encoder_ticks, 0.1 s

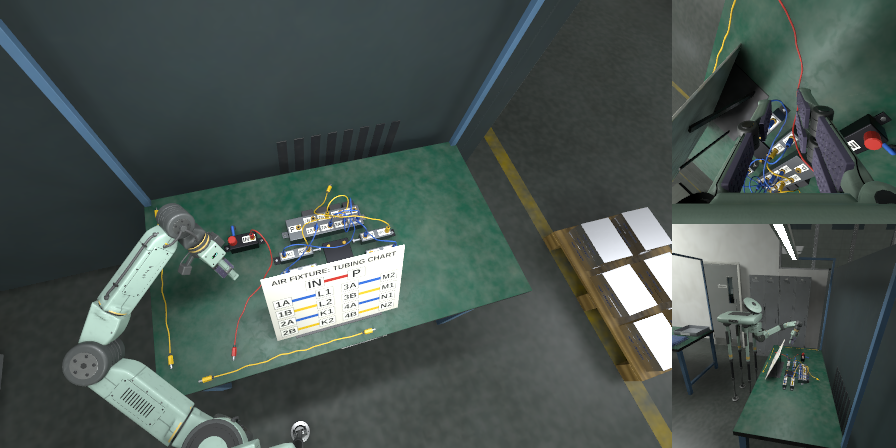R joints -46 104 70 92 -132 -106 -7, 653 -84 199, -31 -28 -91, 72 55 -41, 27. Torso joints 596. Base. Camera 294 -223 1189, 39 -19 -90, -28 -96 8
1524,3237,2842,3093,551,844,1973,27,596,0,0,2048

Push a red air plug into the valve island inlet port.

1510,3224,2824,3127,546,831,2061,27,596,0,0,2048
